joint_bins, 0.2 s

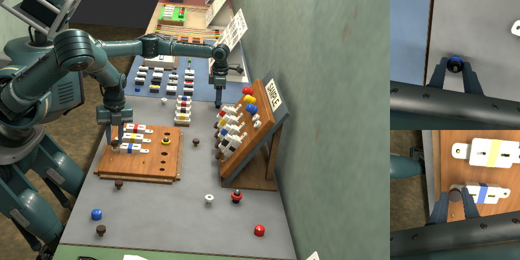R joints 134 19 -124 131 -63 54 154, 292 -67 858, 0 0 -100, 90 43 1, 25. L joints 86 48 -80 56 83 -91 16, 584 427 834, 5 1 -100, 14 -99 0, 29. Torso joints 260. Base. Camera 696 -1318 1595, -10 88 -46, 98 16 8

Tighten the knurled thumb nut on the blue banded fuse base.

115 134 140 128 116 142 48 73 128 128 128 128 128 128 128 0 128 128 128 128
